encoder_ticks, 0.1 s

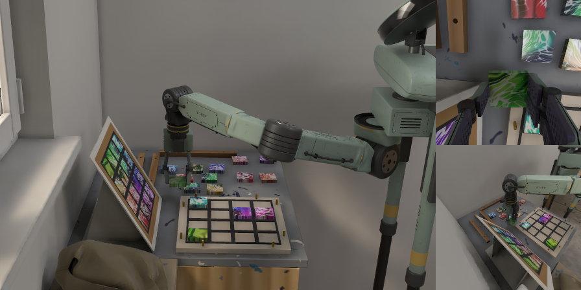R joints -38 108 89 85 73 92 36, 785 -64 70, 0 0 -100, -100 -10 0, 49. Torso joints 543. Base. Camera 707 1609 847, -2 -93 -37, -100 1 3
1621,3273,3062,3016,2874,3096,2463,49,543,0,0,2048

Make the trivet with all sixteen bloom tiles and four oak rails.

1571,3296,3072,3059,2850,3075,2213,40,543,0,0,2048
